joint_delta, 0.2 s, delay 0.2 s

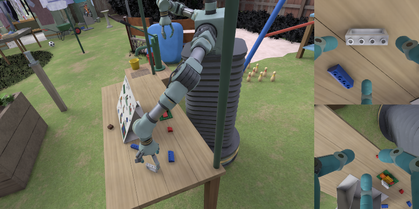R joints 101 44 -72 125 -117 134 82, 365 -189 420, 0 0 -100, -69 72 0, 39, tips 0 -28 146, 24 14 146, -24 14 146. L joints 62 85 -106 62 -84 59 -28, 270 716 63, 0 0 -100, 95 30 0, 88, tips 0 52 147, 45 -26 147, -45 -26 147. Torso joints 421. Base. Camera -15 1163 802, 32 -73 -60, -95 -28 -16

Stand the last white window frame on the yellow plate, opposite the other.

Rt500500500i500500500m501500501 L441459496447588449467501t500500500i500500500m500500500 B500500500
